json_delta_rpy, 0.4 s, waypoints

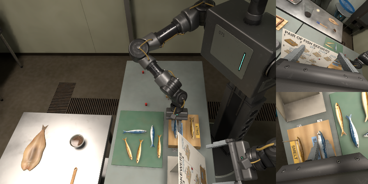R 394 12 69, 20 31 -93, 84 -55 0, 23. L 488 349 416, 60 -47 -64, -42 -87 25, 110. Base. Camera 788 520 1164, -24 -59 -77, -88 46 -8

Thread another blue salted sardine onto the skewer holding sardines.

{"right": {"position": {"x": -0.7, "y": 0.2, "z": -6.5}, "rotation": {"roll": 0.0, "pitch": 0.1, "yaw": 0.5}, "grip": 0.17}, "left": {"position": {"x": 0.0, "y": 0.9, "z": -0.1}}, "base": {"forward": 0.1, "left": 0.0, "turn_left": 0.0}}
